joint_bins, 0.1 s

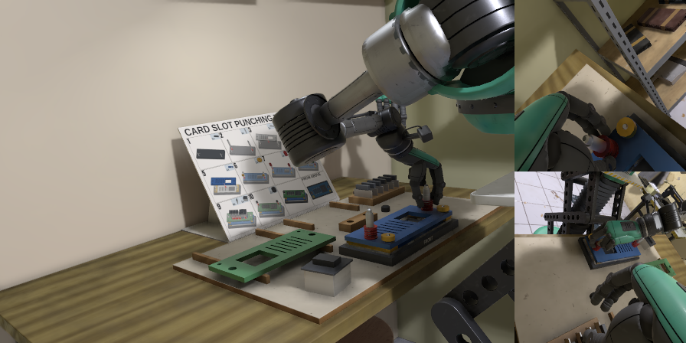R joints 92 43 -91 34 116 -115 -134, 502 -412 1011, 0 -1 -100, -65 76 0, 30, tips 15 25 124, 24 69 125, 6 69 125, -10 41 66, -21 39 60. L joints 66 5 -88 88 81 -54 -28, 309 -203 873, -3 -1 -100, 26 97 -2, 24, tips 14 -27 124, 24 -65 126, 6 -67 125, -10 -43 56, -22 -42 51. Torso joints 306. Base. Camera -220 815 1178, 72 -67 -18, -69 -72 -9

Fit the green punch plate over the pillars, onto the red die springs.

128 128 128 128 128 128 128 79 128 128 128 128 128 128 128 128 128 128 128 128 128 128 128 128 128 128 128 128 128 128 77 128 128 128 128 126 128 128 128 128 128 129 130 128 129 129 128 128 128 128
